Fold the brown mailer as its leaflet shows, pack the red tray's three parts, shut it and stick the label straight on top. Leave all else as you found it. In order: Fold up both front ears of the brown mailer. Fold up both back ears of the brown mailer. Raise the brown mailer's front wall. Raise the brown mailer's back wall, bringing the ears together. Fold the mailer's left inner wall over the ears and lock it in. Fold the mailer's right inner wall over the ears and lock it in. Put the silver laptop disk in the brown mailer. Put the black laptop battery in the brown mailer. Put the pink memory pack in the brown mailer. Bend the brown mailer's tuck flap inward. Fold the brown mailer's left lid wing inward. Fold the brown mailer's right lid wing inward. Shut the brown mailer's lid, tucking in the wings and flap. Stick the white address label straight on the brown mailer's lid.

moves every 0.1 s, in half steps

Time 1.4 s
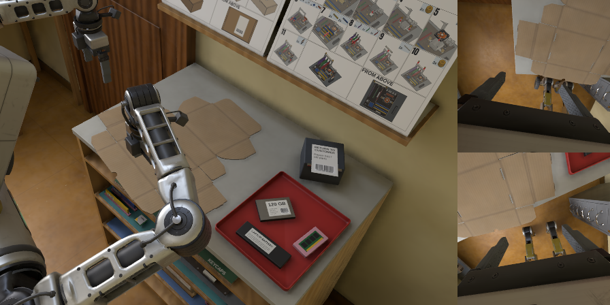C546 R464689411500600500560500420110e490650346 L419674488500600500560500420110e353627460

R502500499 L502500499 B500500463
B500500450
R500500497 L502500499 B500500440
R500500497 L502500499 B500500432
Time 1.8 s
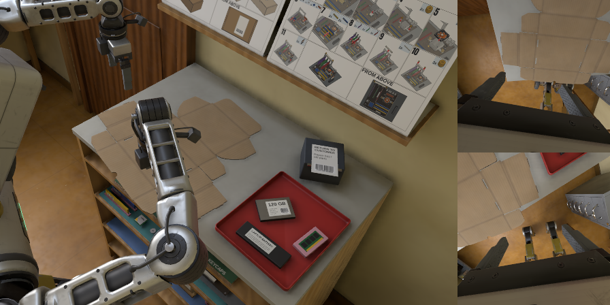C546 R472689399500600500548500413110e489650331 L438674482500600500548500413110e369627463

L502500499 B500500428
B500500426
B500500428
B500500433
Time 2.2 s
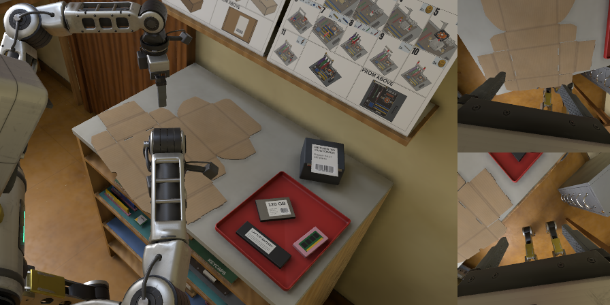C546 R481689378500600500528500404110e482650308 L466674467500600500528500404110e394627463

B500500441
B500500451
B500500464
B500500478
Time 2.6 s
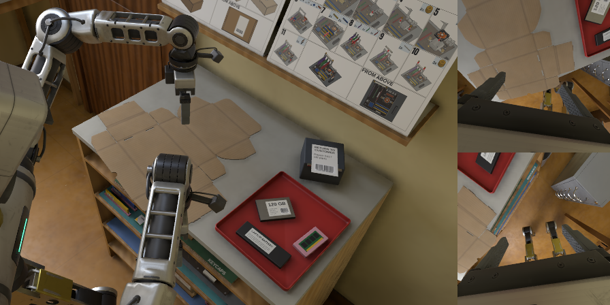C546 R484689363500600500513500401110e474650294 L483674453500600500513500401110e411627461

R500500503 L500500503 B501500491
L498500504 B510500499
B525500501
B540500501
